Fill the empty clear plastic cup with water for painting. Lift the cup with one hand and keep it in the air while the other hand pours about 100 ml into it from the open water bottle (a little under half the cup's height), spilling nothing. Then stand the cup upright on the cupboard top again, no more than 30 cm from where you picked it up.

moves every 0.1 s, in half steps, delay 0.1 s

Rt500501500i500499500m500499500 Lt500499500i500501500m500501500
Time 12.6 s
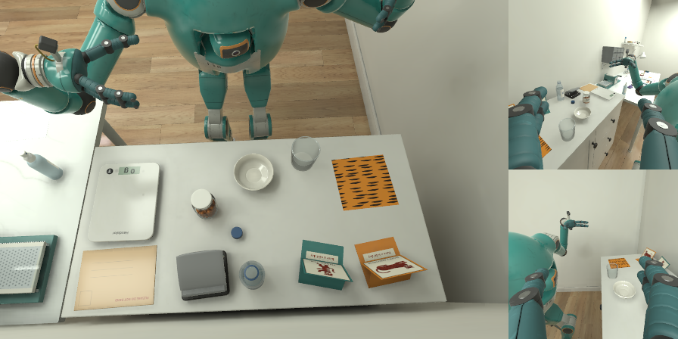C567 R434617356598513513512507401126t500425646i512574647m488574647e366674384 L547611395425510435434499575126t500575645i512426647m488426647e598674461

R505502493t500509500i500491500m500491500 L500500494t500495500i500505500m500505500
R508508484501504503500t500512500i500488500m500488500 L501502485501502496500t500495500i500505500m500505500
R519518464501508504500t500511499i500489499m500489499 L503506469505504493500t500495500i500505500m500505500
R531526443502512507500t500508499i500496499m500496499 L503510452506508489500t500496500i500504500m500504500
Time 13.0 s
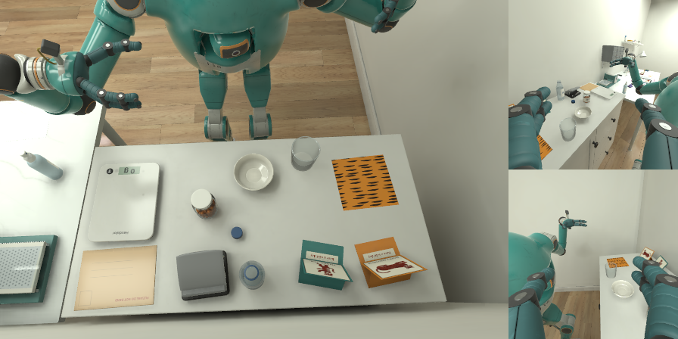C567 R435618354598514511510507401111t500435646i512563647m488563647e366674383 L547611392424512436435499576122t500570646i512431647m488431647e599673461

R541534428501514509500t500505500i500496500m500496500 L503516439507510488500t500497500i500503500m500503500
R545538418503516510500t500498501i500497501m500497501 L503520433507510486500t500495502i500505501m500505501
R545540416503518510500t500507502i500489501m500489501 L502524430508510484500t500499500i500501500m500501500
R545542416502520511500t500502500i500498500m500498500e526496475 L501528432509510482500t500494501i500505501m500505501e527450465
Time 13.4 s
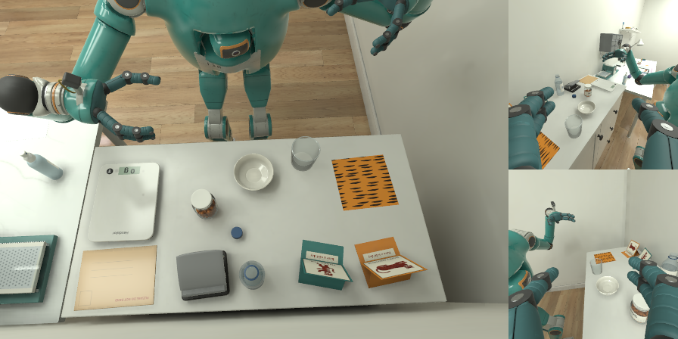C567 R444626338598521501499509400101t500439646i512558647m488558647e369673380 L548615379421523443441501581112t500565647i512436647m488436647e605665453

R547542417502520511500t500508500i500494500m500494500 L500534434509510482500t500486502i500511502m500511502e524448468
R547540417502520511500t500498498i500504499m500504499 L499536438509512482500t500499500i500501500m500501500
R547542417503522514500t500497499 L498540440509512482500t500506498i500495498m500495498
R547544417503524514500 L497546444509512482500i500493498m500493498
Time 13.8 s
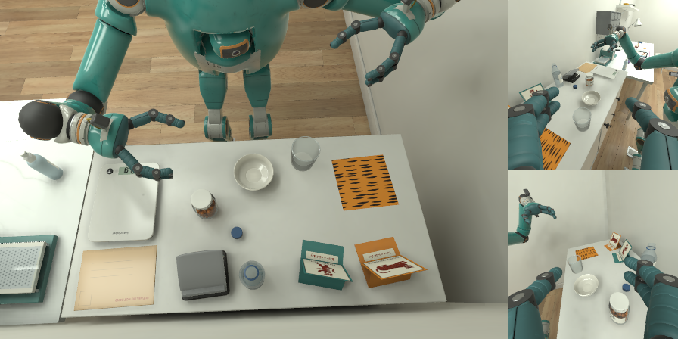C567 R454635319595529488484510402093t500444646i512554647m488554647e375672374 L548623365420537453450503586101t500559647i512441648m488441648e611655445

R547544417503526514500 L495550449509512480500
R546544419503526516500 L496554454509512480500
R548544422503528516500 L496558458509512482500t500501500
R548546422503530516500 L494560464511510483500
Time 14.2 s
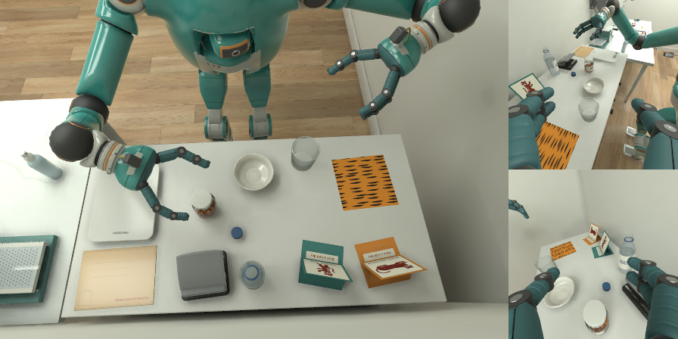C567 R464645301587540472466510407098t500442645i512557646m488557646e382669368 L547635355423552464459503591112t500565645i512436647m488436647e613645437

R546546425504532518500 L492564469509510482500e504454476
R544546431504532518500 L492566474509512482500e502454471
R539542440504532518500 L493568478508510484500
R535540449504532518500 L492566482507508486500
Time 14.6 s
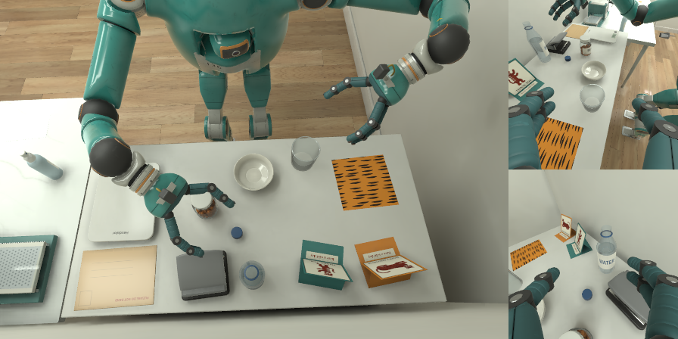C567 R474656285573552455445506417098t500442645i512557646m488557646e391665362 L545650348427564475468501595113t500566646i512436647m488436647e614636430

R530532460503528516500 L491562488503506491500
R521530471503524514500 L492554493501502496500
R516526480503516510500 L493540495
R511522487 L496526499
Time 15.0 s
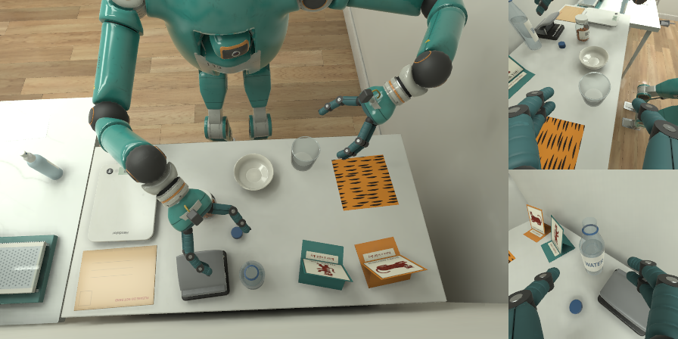C567 R479664276555561444429500430098t500442645i512557646m488557646e402662357 L543664346430569480472500596113t500566646i512436647m488436647e614634426

R507516492 L498514499
hold
hold
R500500500t500502500i500498500m500498500 L500502500t500499500i500501500m500501500
R506510494t500512500i500490500m500490500 L492512499t500490500i500509500m500509500
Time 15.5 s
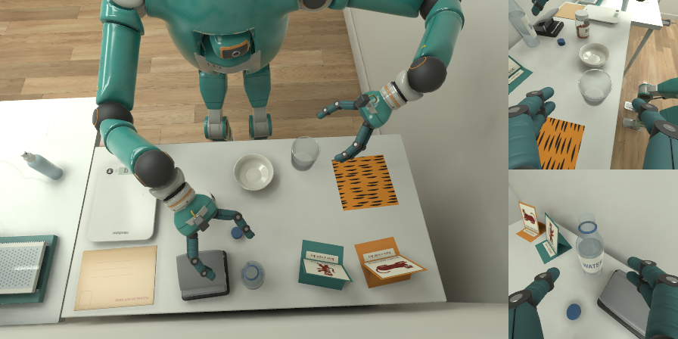C567 R480666275555562444428500430098t500442645i512557646m488557646e403663357 L543666346430569479471500596113t500566646i512436647m488436647e614635426

R518520485t500505500i500497500m500497500 L484526496t500495501i500502501m500502501
R530532475t500511500i500492501m500492501 L471544492t500489502i500508502m500508502
R538540467t500501500i500494500m500494500 L459558489t500497500i500504500m500504500
R538542465t500504500i500495500m500495500 L457556489t500495499i500502499m500502499
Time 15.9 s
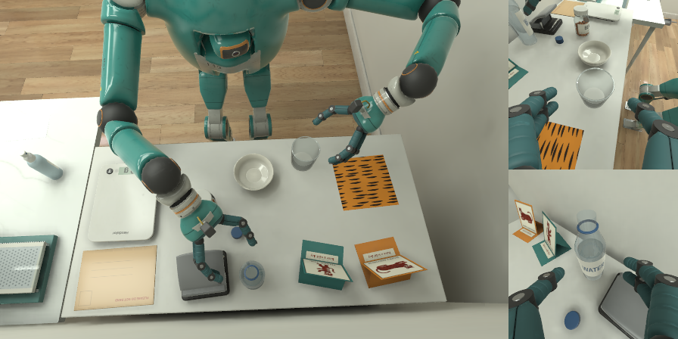C567 R484670272555562444428500430084t500450646i512551647m488551647e407663357 L540671345430569479472500596101t500559647i512441648m488441648e613637424

R532536469t500499500i500497500m500497500 L461546490t500502499i500501499m500501499
R523526477t500501500i500498500m500498500 L469534491t500500499i500503499m500503499
R516516485t500502500 L477524494t500499500
R509510493t500508500i500492500m500492500 L487512495t500494500i500505500m500505500
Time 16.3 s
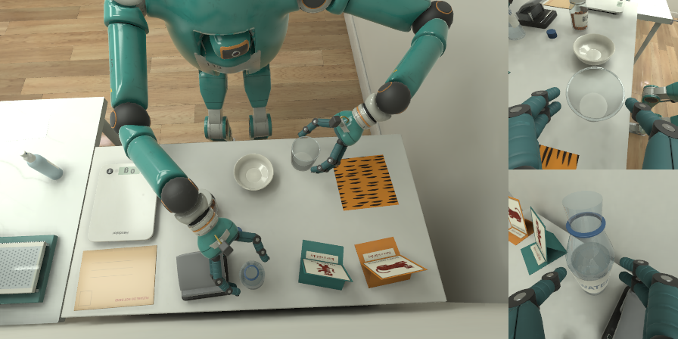C567 R491678265555562444429500430076t500452646i512546647m488546647e415661356 L531682343430569479472500596094t500556646i512445647m488445647e611644419

R503504497t500501500i500499500m500499500 Lt500483500i500512501m500512501
R501500498t500499500i500501500m500501500 L500500500t500499500i500502500m500502500
Li500497500m500497500
hold
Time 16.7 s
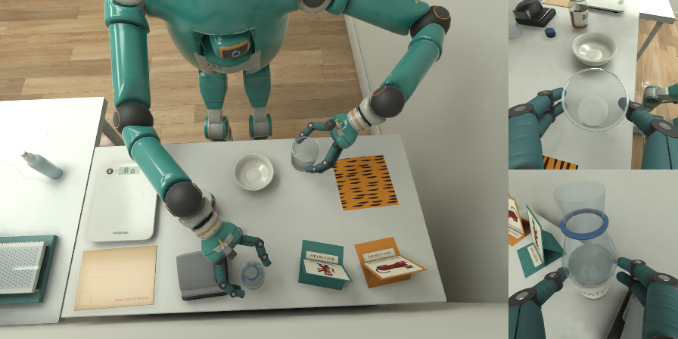C567 R492679264555562444428500430070t500455646i512543647m488543647e417661356 L529683342430569479472500596075t500546646i512454647m488454647e610646417

hold
R501502498t500504500i500496500m500496500 L498502499t500496500i500504500m500504500
Rt500505500i500495500m500495500 Lt500493500
R503500499i500495500m500495500 L498502499
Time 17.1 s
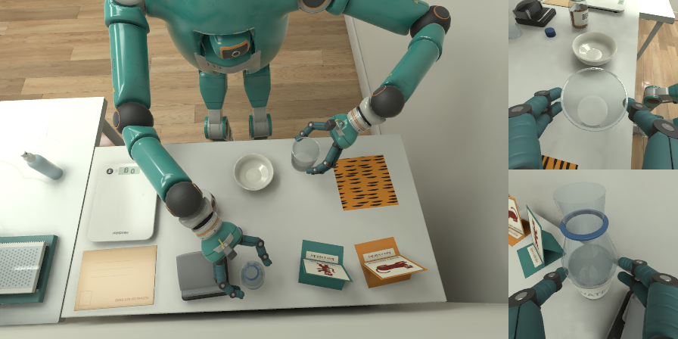C567 R492679264555562444428500430071t500455646i512543647m488543647e417661356 L529683343430569479472500596085t500552646i512449647m488449647e610646417

Rt500505500i500495500m500495500 Lt500498500i500505500m500505500
Rt500505500i500495500m500495500
Rt500505500i500495500m500495500 Lt500500499i500505500m500505500
Rt500505500i500495500m500495500 Lt500498500i500505500m500505500
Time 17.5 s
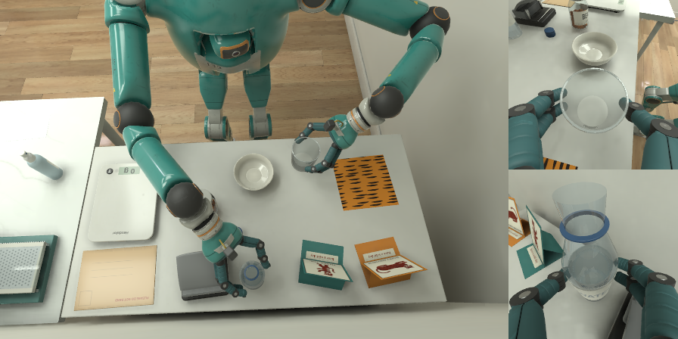C567 R492679264555561444428500430057t500462646i512536647m488536647e418661356 L529684342430569479472500596074t500547646i512456647m488456647e610646417

Rt500505500i500495500m500495500 Li500505500m500505500
Rt500500499i500495500m500495500 Lt500497500i500505500m500505500
Rt500499500i500495500m500499500 Lt500496500i500505500m500505500
Ri500495500 Lt500501500i500501500m500501500
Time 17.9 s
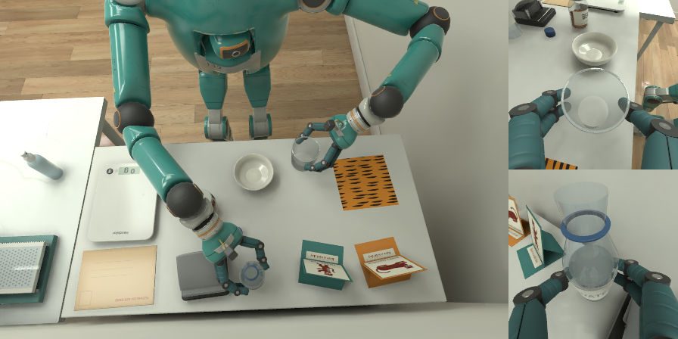C567 R492679264555561444428500430050t500465646i512531647m488533647e418661356 L529684342430569479472500596068t500545646i512460647m488460647e610646417

Ri500495500m500501500 Lt500497500i500502500m500502500
Rt500504499i500498499m500497499 Lt500493499i500504499m500504499
Rt500508499i500497499m500494499 Lt500490499i500506499m500506499
Rt500511498i500494498m500492499 Lm500506499
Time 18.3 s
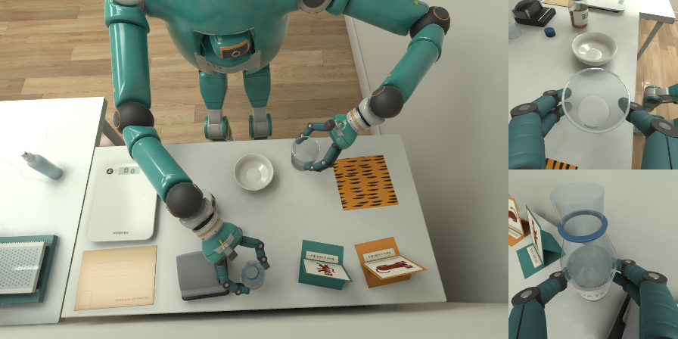C567 R492679264555561444428500430050t500463646i512529647m488532647e418661356 L529684342430569479472500596066t500545646i512461647m488461647e610646417

R500498500t500509498m500493499 L500498500t500490499i500508499m500508499
R500490500t500510498i500493499m500493499 L500494500
R499476504 L500488500
R497458508497500501500 L498484499
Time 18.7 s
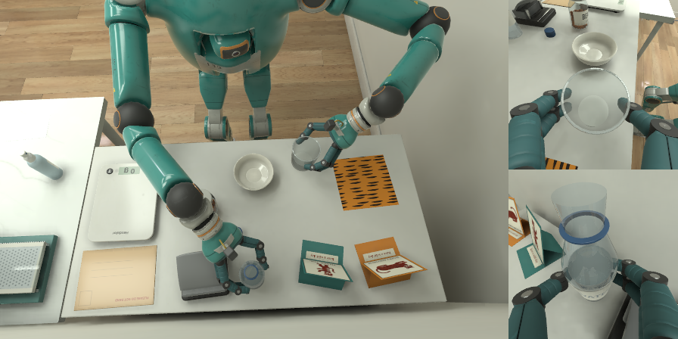C567 R492679264555562444428500430047t500465645i512529646m488531647e418661355 L529683342430569479472500596065t500544645i512462647m488462646e610646417

R495450513493498508500 L496476499
R493450519488494517500 L497470497
R495454526485490522500 L495466492500496500500
R494460528482490527500 L490464486500490500500
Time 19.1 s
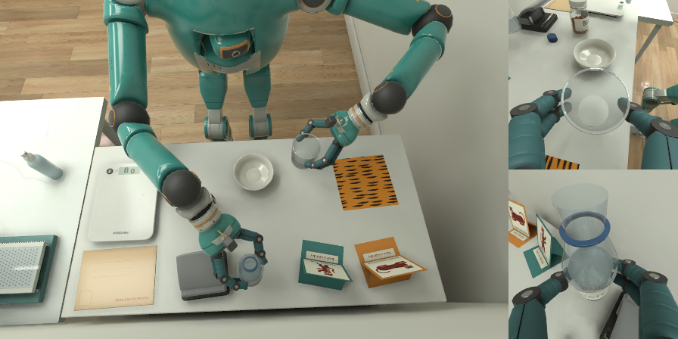C567 R491669266552562442430492429047t500465645i512529647m488531647e415658354 L529678342430569479472500596065t500544645i512462647m488462646e611644416

R493466531479490529500 L485460477500488500500
R494472534479488529500 L479462471500488500500
R494476534482488527500e477484498 L474468465500488500500
R495478537482490527500 L472474460500488500500
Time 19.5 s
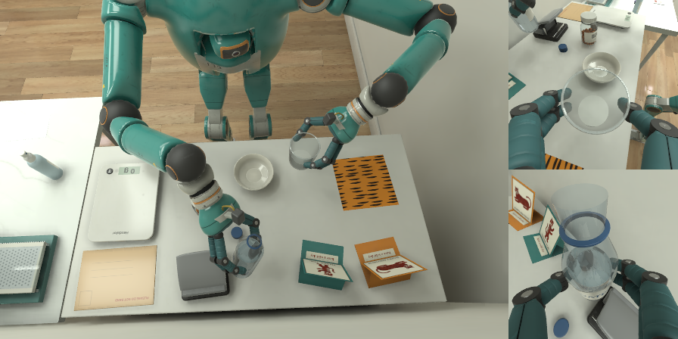C567 R490662273544563436440467427047t500465645i512528647m488531647e411656353 L525670337432569474464500593065t500544645i512462647m488462646e610640411

R495480538480490527500 L470480455500488500500
R494488540481488529500 L468488454500488500500
R496488539481488529500 L468490454500490500500
R499490538479490529500 L470494455500490500500
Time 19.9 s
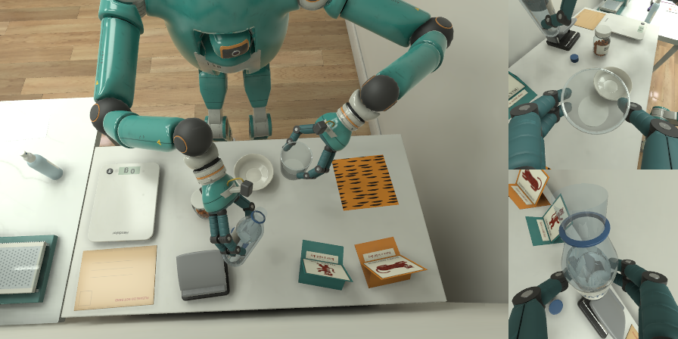C567 R488658282536561429458443429047t500465645i512528647m488531647e406653353 L518666326435569467455500589065t500544645i512462647m488462646e603643398

R502494537480490527500 L472498460499492502500
R505496538482488527500 L476500466499494502500
R507498534481488529500 L485500477500496500500
R508502531482490527500 L492498487
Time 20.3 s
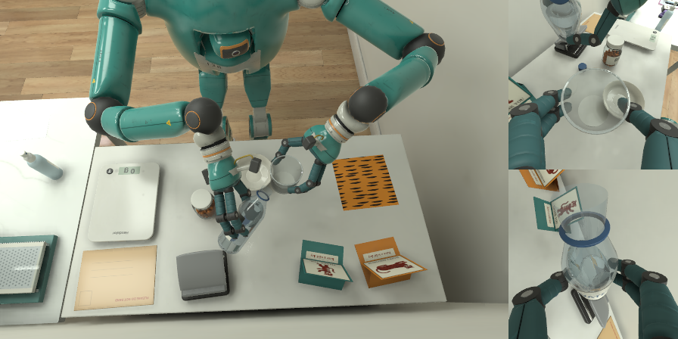C567 R488657289530557424475428436047t500465645i512528647m488531647e405652353 L513665318437569465451499587065t500544645i512462647m488462646e599645392

R509504527483492524500e501488496 L496500494498498499500
R510504520486492521500
R509502512491494514500
R506502506495496509500
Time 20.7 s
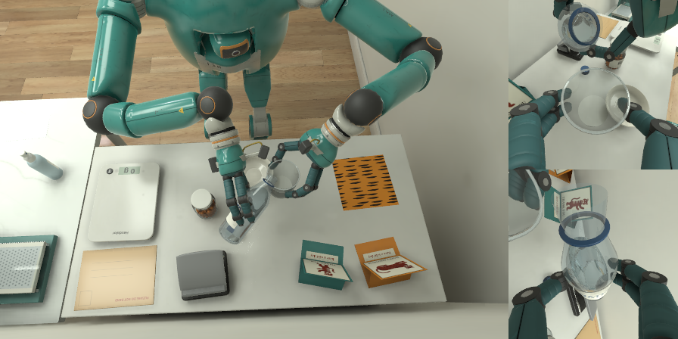C567 R490657295525552419493417445047t500465645i512528647m488531647e405650352 L511665316437569463449500586065t500544645i512462647m488462646e598645390

hold
hold
hold
R501494503494502506500
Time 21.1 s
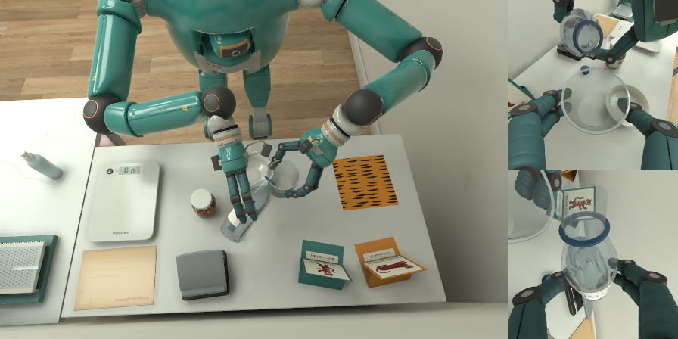C567 R491658295525551418498415447047t500465645i512528647m488531647e405649352 L511665316437569463449500586065t500544645i512462647m488462646e598645390

R505488504487502512500
R507484505481502518500
R505482504475502523500
R503484503477502522500
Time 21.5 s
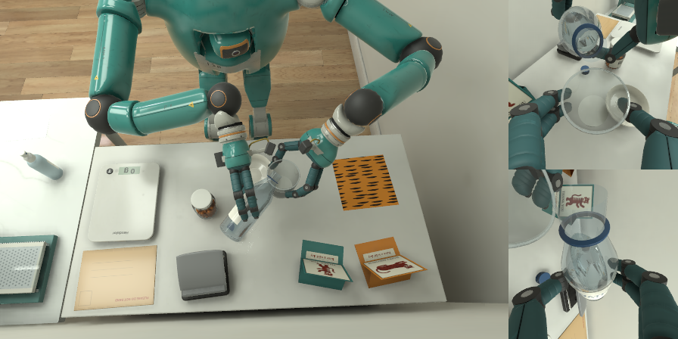C567 R492656296520546413504411454047t500465645i512528647m488531647e408648351 L511665317437569463449500586065t500544645i512462647m488462646e598645390

R502484501481502518500
R500490500487502512500
R500494500491500507500
R499496502494500506500
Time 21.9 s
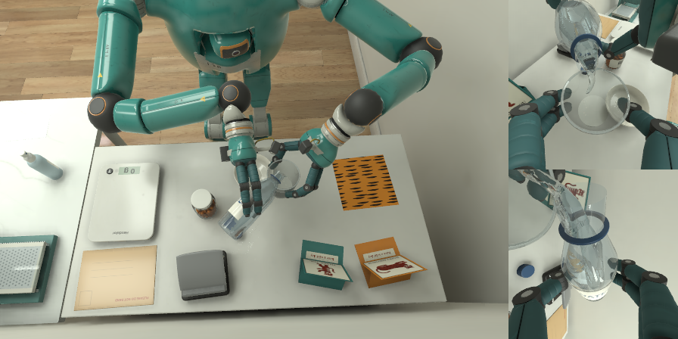C567 R492652296513535407516407467047t500465645i512528647m488531647e411645350 L511665316437569463449500586065t500544645i512462647m488462646e598645390

R499494502496500505500
R502496501
R502498501497500501500
R500498500497500501500
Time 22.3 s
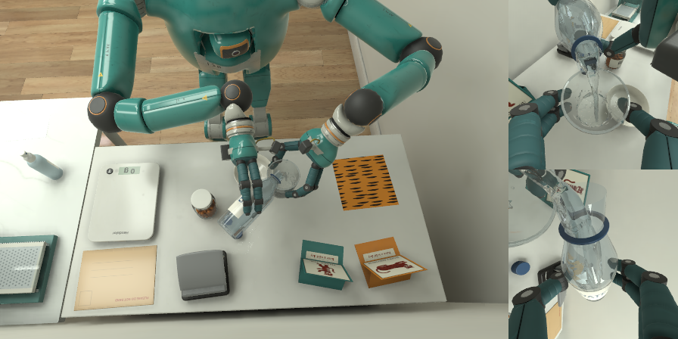C567 R492652296512532406519406471047t500465645i512528647m488531647e411644350 L511665317437569463449500586065t500544645i512462647m488462646e598645390

hold
R500498500499500502500
hold
R499498502497500501500
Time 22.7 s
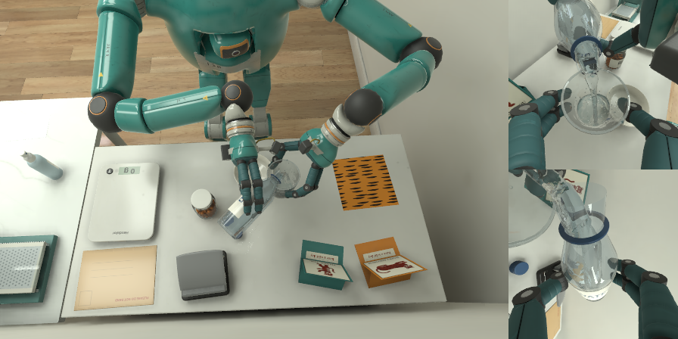C567 R492651296512531406520406472047t500465645i512528647m488531647e411644350 L511665317437569463449500586065t500544645i512462647m488462646e598645390

R499498502497500501500
R500498500497500501500
Re499490497
R500498500499500502500
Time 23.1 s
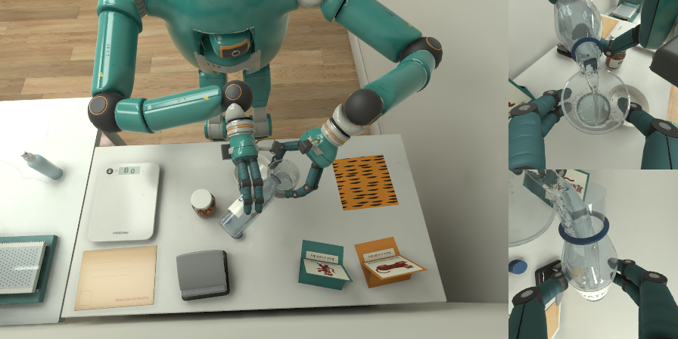C567 R492651296512530405521406473047t500465645i512528647m488531647e411644350 L511665317437569463449500586065t500544645i512462647m488462646e598645390

R499498502499500504500
R499498502
R500498500497500501500
R500498500
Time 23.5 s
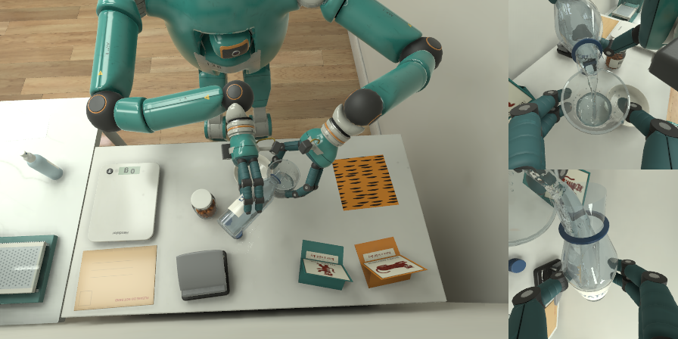C567 R492651296511529405523406474047t500465645i512528647m488531647e411643350 L511665317437569463449500586065t500544645i512462647m488462646e598645390

R502498501499500502500
R502498501499500502500
R500498500497500501500
hold
